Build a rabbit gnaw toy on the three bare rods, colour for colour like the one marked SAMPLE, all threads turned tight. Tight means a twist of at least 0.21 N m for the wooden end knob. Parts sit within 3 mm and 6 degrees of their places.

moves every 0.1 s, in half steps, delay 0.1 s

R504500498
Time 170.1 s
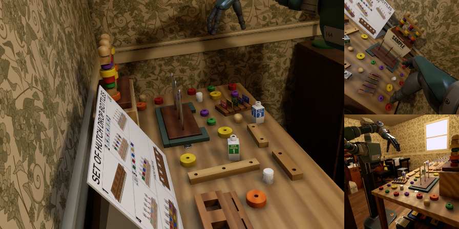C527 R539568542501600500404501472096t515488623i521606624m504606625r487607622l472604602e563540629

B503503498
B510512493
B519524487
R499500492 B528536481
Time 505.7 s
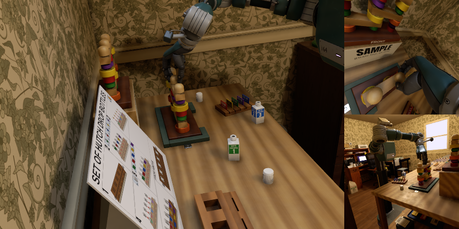C527 R489598509499600497440502580025t515527624i524566625m506566624r490543556l478542550e538538567

R502496497500600500500
R502496497500600500500
R502496497500600500500
R502494497500588500500
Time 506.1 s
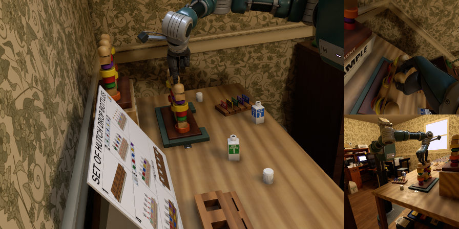C527 R489598508498600499505501600024t515527624i524567625m506566624r490543556l478542550e534541553

R501494498500554500500t503517496m499494498
R503494500499520502500
R503494500499504502500
hold
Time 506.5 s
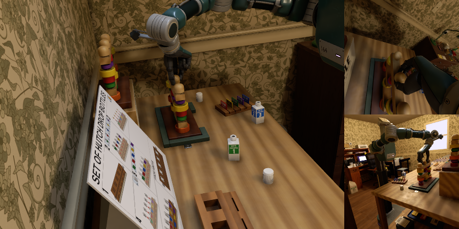C527 R489598508497600500537501593025t515527624i524567625m506566624r490543556l478542550e534537546

hold
R503496500502496501500t502511497i499493498m500496498e501486488
R503496500503492500500t500503500i500498500m500499500e504480488
R502496497503486500500t500499500i500501500m500501500
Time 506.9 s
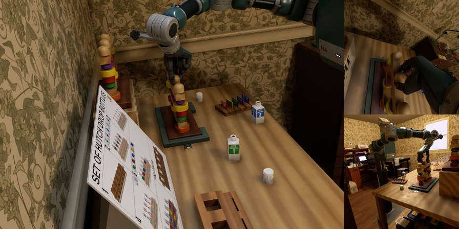C527 R489598508497600500535501594025t515527624i524567625m505566624r490543556l478542550e534536545

R504496498501476498500t500499500i500502500m500502500e506484502
R503498500500440500500t500499500i500502500m500502500
R503498500502404501500t500498500i500502500m500502500
R503498500502384501500t500494499i500505500m500505500r500499502l500499501
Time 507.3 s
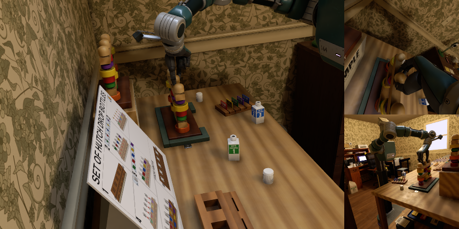C527 R489598508498600500506500600030t515525625i524569625m505569624r490543556l478542550e536531546

R503498500502380501500i500504500r500497503l501498505
R503500500500380500500t500496500m501504501r500498506l500499504e524484591
R503500500502378501500r500499504l501498504
R503500500503378500500l500499504e533500602
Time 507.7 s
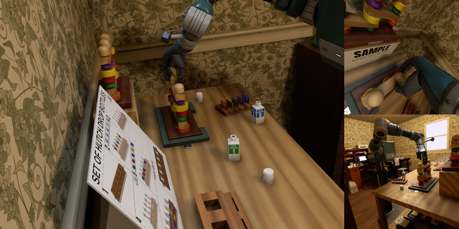C527 R489598509499600498430500571040t515519624i524574625m506574625r490540561l478540555e540526562

R503498500502380501500r500500502l501499504
R501498498500384500500r500500502
R503500500500388500500i500501500r500500502e536532587
R501500498500398500500r500500502l500500501
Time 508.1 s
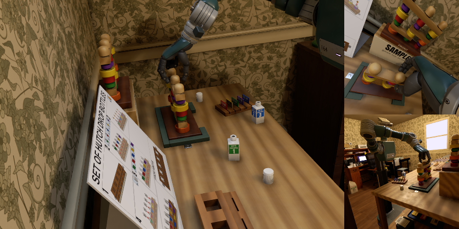C527 R490597509500600499400500495040t515519624i524574625m506574625r490540564l479539559e547529583

R501498498499410502500r500500502
R498500499499418502500
R500500500500422500500r500500501
R500500500500424500500e497528508
